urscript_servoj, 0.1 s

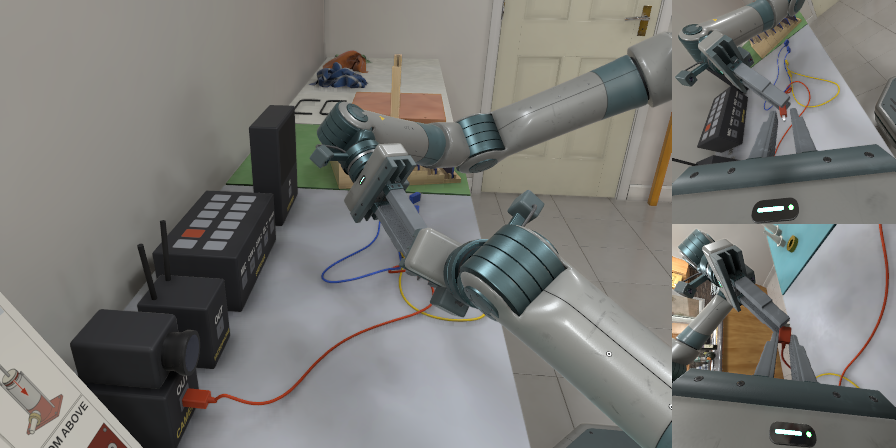R joints 61 5 -51 70 -74 91 12, 562 154 145, -52 69 -50, 43 -30 -85, 20. L joints 30 54 -24 116 -81 62 -69, 561 191 145, 24 -83 -51, -89 2 -45, 24. Torso joints 666. Base. Camera 599 839 533, 11 -89 -44, -99 -13 0
servoj([1.0595, 0.0826, -0.8862, 1.2261, -1.2937, 1.5817, 0.2111]) # right
rq_move(216) # right
servoj([0.5165, 0.9355, -0.4220, 2.0285, -1.4095, 1.0903, -1.2083]) # left
rq_move(208) # left
set_torso([0.666])
set_base([0.000, 0.000, 0.0000])

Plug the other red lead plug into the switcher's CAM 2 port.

servoj([1.0699, 0.0927, -0.8845, 1.2251, -1.2954, 1.5860, 0.2134]) # right
rq_move(255) # right
servoj([0.4991, 0.9833, -0.3796, 2.0305, -1.3483, 1.1028, -1.2357]) # left
set_base([0.000, 0.000, -0.0001])
